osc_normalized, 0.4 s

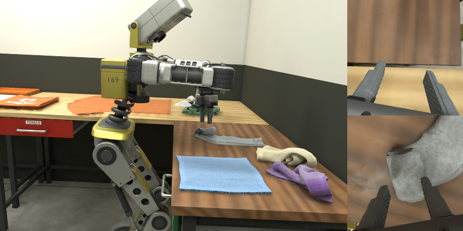R 345 -2 875, 5 -8 -100, 50 -86 9, 45. L 368 291 919, -10 -46 -88, -98 22 0, 55. Base. Camera 134 -1266 1184, 5 97 -22, 100 -4 5

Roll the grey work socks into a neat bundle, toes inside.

[-0.033, 0.047, -0.144, -0.286, -0.160, 0.000, 0.12, 0.000, 0.000, 0.000, 0.000, 0.000, 0.000, 0.00, 0.000, 0.000, 0.000]
